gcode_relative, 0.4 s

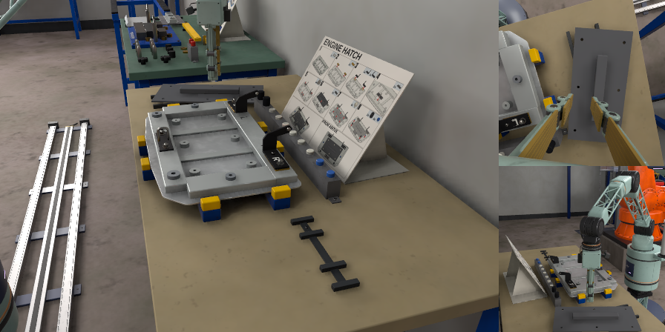R 768 625 117, -1 -2 -100, 38 93 -2, 48. Camera 468 -842 558, 24 84 -48, 96 -28 0

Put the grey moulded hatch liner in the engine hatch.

G91 G1 X-6.5 Y47.9 Z-19.0 A0.5 B0.0 C2.4 S48.1
